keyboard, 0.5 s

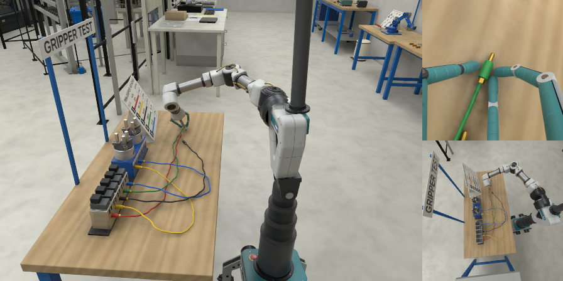R -146 903 1768, 22 80 56, 96 -8 -26, 18, tips 0 -29 199, 7 4 200, -7 5 199. Base. Camera 917, 1 49 87, 100 -1 0

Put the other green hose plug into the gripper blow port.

> f1 s1 thumb 0 2 1 index -2 -1 0 middle -1 -3 1
